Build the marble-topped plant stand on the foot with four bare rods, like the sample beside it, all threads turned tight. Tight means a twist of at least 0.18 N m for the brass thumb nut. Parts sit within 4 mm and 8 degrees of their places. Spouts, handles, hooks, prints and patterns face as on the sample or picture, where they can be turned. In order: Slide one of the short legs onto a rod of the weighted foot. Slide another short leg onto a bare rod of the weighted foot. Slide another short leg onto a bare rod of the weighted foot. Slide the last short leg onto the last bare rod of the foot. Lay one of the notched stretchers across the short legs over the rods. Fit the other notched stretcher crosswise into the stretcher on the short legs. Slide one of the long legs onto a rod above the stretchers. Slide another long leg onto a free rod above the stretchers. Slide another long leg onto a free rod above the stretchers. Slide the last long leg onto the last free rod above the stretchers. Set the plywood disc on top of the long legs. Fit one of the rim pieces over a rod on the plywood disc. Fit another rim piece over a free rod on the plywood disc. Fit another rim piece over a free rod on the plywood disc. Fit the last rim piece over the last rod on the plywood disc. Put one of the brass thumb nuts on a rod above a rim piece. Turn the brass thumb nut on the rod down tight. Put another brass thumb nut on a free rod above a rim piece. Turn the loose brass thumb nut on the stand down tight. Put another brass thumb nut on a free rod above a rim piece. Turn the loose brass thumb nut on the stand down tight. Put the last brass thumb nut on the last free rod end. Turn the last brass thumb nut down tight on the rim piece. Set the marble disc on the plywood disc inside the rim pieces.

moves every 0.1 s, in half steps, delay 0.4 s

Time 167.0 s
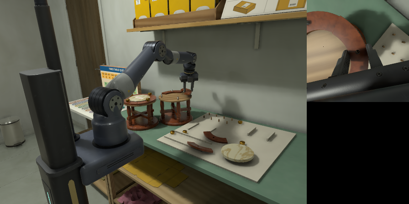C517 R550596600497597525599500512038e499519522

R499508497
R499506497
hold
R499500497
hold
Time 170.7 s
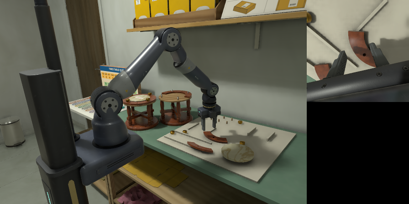C517 R565627520502599511596495528053e513505490

R500536504
R501532503
R501524503
R497514501
hold
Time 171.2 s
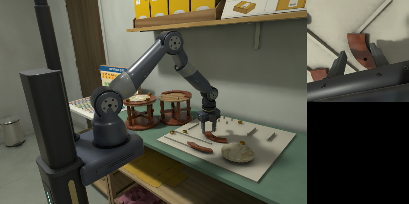C517 R565634520502599511596495528053e516510491

R499498497
R499498497500500500460
R498498499500500500460
R498498499500500500460
R498498499500500500460
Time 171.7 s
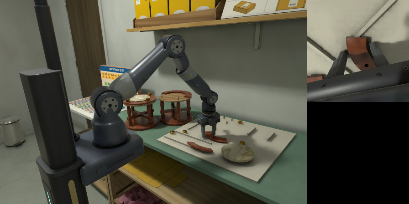C517 R565638521502599511596495528053e517512492

hold
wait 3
R498482499
R498460499
R494430506
R486406517500504500500
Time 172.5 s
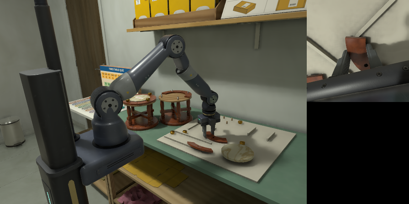C517 R565638521501599511596495528037e517512492

R473390535497508501500
R460390553497510501500
R449404568499514502500
R442412580498516503500
R438426587496516502500
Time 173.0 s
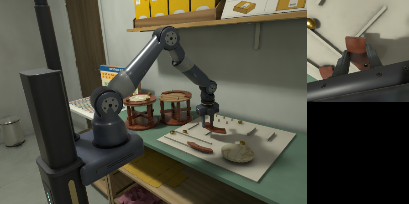C517 R562618525502599511597495525037e508500491

R433436591496518502500
R429446595496520502500
R427454599496520502500
R427462601499520502500
R426468603499520502500
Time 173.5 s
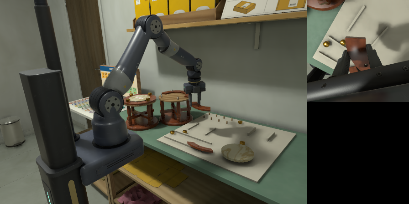C517 R546596547502600507599497510037e492490497

R426476600496520502500
R424482604496522502500
R424492604498522503500
R425500602498520503500
R432514593498518503500
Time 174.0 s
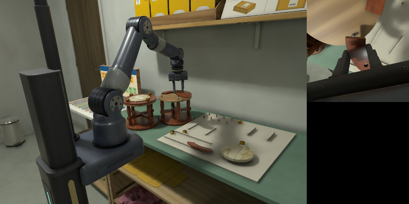C517 R527587574502600503600498492037e482492510

R442526580499516502500
R462532550499512502500
R483530522
R495516504
hold
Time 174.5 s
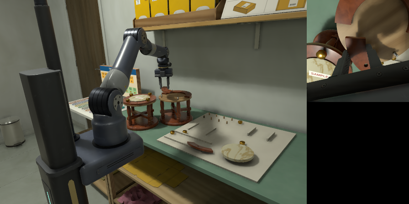C517 R508589601500600499596500473037e476505527

hold
hold
hold
hold
R501498494
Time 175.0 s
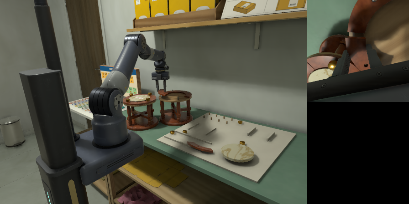C517 R506593604499600499596500471037e475509529

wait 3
R501500498500502500500
R501504498
R501506498
R499508497
R499508497
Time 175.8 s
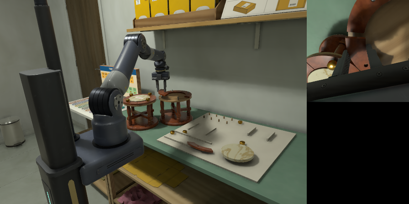C517 R506593604499600499596500471037e476509529

R499508497
R500508496
R500510496
R499510497
R499508497
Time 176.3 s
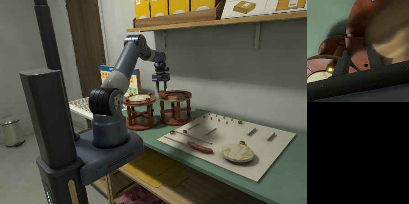C517 R506596604499600499596500471037e476510530

R499508497
R501508498
hold
hold
R500496496
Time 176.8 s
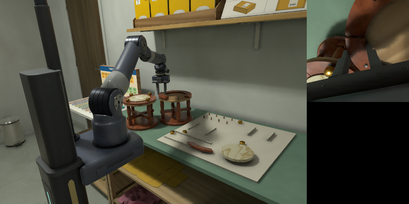C517 R506599604500600499596500471037e476511531

hold
R499498497500502500516
hold
hold
hold
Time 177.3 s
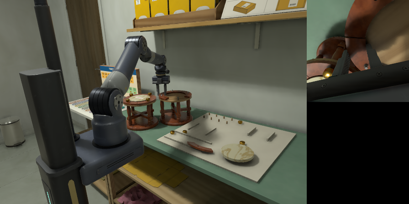C517 R506600604500600499596500471037e476511531

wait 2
R500480496
R502460492500498500500
R507444476502494501500
R517442454501488503500
R529454418499478506500
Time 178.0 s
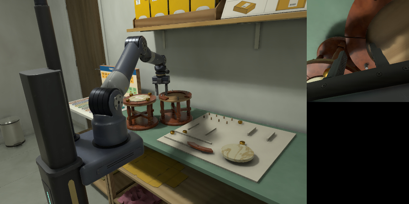C517 R506600604499600499595500470053e476511531

R541478390498470508500
R545498374497466510500
R547514368497466510500
R547526370497466510500
R547532370497464510500
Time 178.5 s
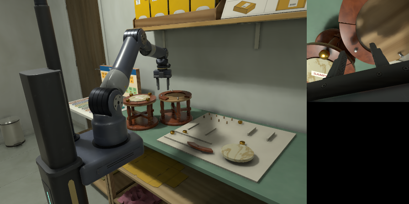C517 R511588591496600499598503482053e478498519

R546538372497464510500
R545542371498466508500
R543546374498466508500
R544548375498466508500
R545552374497466510500
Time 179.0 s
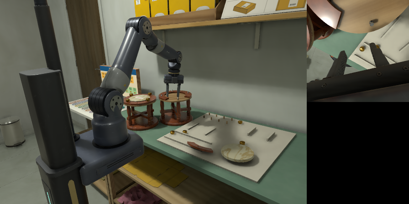C517 R523594557488599494598513514053e486490504

R543554377498468508500
R542558379496466507500
R541560381496466507500
R536560389496470507500
R531558402499474506500
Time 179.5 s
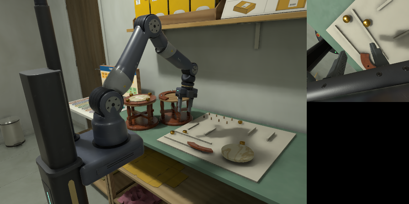C517 R536607523482598488588521543053e497492493

R521548429498482503500
R510534459499490502500
R503516483
R501504494
hold
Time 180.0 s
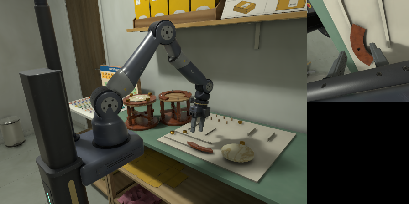C517 R545623494479596482571528565053e511500485

hold
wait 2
R498500503
hold
hold
R498498499
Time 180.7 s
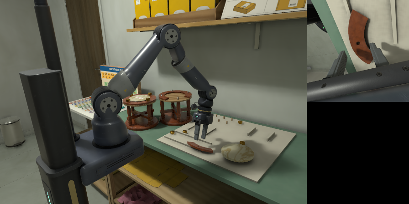C517 R546626491479596481569529567053e512501484

hold
R498502499
R495514497
R491528492
R490534490
R492536491
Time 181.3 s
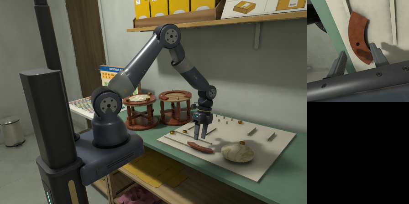C517 R546627491479596481569528567053e512502485

R491532492
R492524493
R496512495
hold
hold
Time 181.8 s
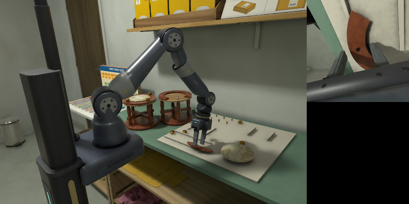C517 R544635489479596481569529567053e516506485

R500498500500500500460
R498500499500500500460
R498500499500500500460
R498498499500500500460
hold
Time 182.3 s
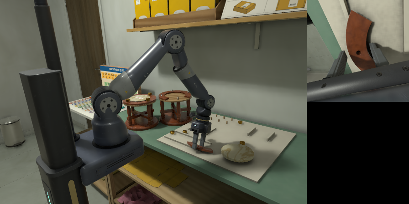C517 R544637489479596481569529567049e516507485

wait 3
R500482500
R498464503501498498500
R494440522501492498500
R492422546503486499500
R486416575506478497500
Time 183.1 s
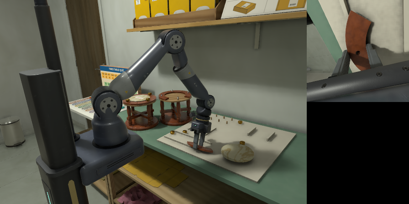C517 R544636489479596480569529567038e516506485

R483420597511470497500
R481428609511466497500
R481434616511464497500
R479440620511462497500
R478444621513462498500
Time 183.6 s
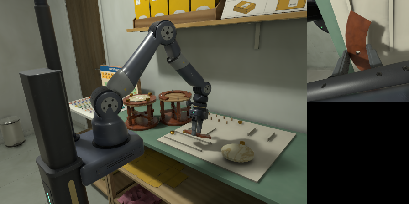C517 R542619501484597481560525576038e503494489

R480448622514462496500
R480452627514462496500
R478456626512462495500
R479462624512462495500
R480472615512464495500
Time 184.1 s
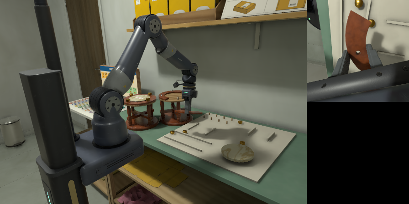C517 R536602533492599487530515594038e491490499

R482482603511468497500
R488496572508478498500
R493506540505488499500
R496506514504494500500
R499500502
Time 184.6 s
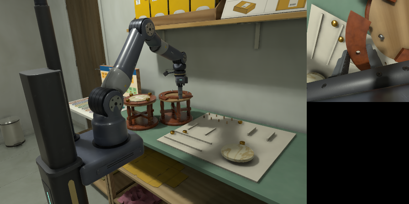C517 R531593567499600496496504600038e485495511

hold
hold
hold
hold
R500498496
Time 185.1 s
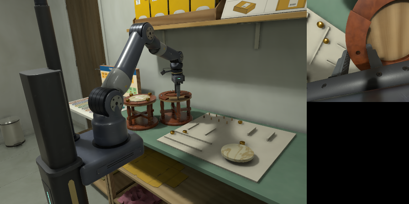C517 R530593575500600500487500599038e485497513

R501498494
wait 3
R499502497
R499506497501498503500
R499508497500498504500
R499510497
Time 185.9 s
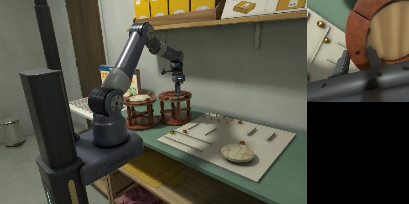C517 R530593574500600500488500599038e486497513

R499510497
R499508497
R499508497
R499510497
R499510497
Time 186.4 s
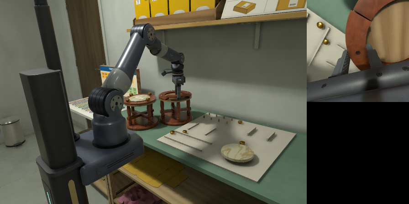C517 R530596574497600499487500599038e487499514

R499510497
R499510497
R499510497
hold
hold
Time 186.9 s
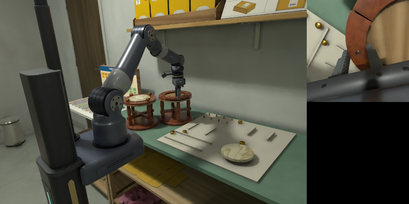C517 R530599574498600499487500599038e487500515

R499502497
R499496497
R499494497
hold
hold
hold
